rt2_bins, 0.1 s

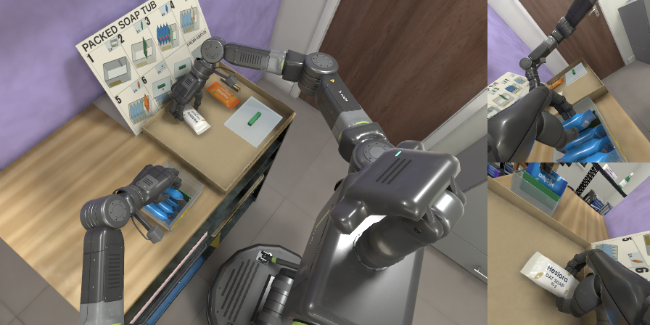R 561 -313 861, 1 3 -100, 37 93 4, 47, tips 14 15 124, 23 77 126, 6 77 125, -10 40 62, -21 39 56. L 449 -27 935, -7 -29 -95, 13 95 -30, 17, tips 15 -29 124, 23 -61 126, 6 -62 125, -10 -43 56, -22 -42 51. Base. Camera 232 237 1733, 9 -47 -88, -90 -42 13

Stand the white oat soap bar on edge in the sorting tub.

0 128 128 128 128 128 128 170 128 128 128 128 128 128 128 128 128 128 128 126 127 128 127 128 126 126 140 126 127 249 128 128 128 128 128 128 128 128 128 128 128 128 128 128 128 128 128 128
